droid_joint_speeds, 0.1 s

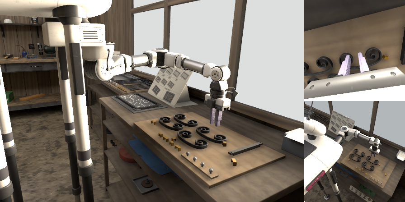R joints -19 95 96 100 86 83 -81, 678 -267 66, -1 0 -100, 0 -100 0, 24. Torso joints 624. Base. Camera -26 -930 434, 47 84 -28, 87 -49 1

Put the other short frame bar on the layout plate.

[0.63, -0.04, 0.01, -0.63, -0.04, 0.04, 0.00, 0.78, -0.002, 0.000, 0.000, 0.00]
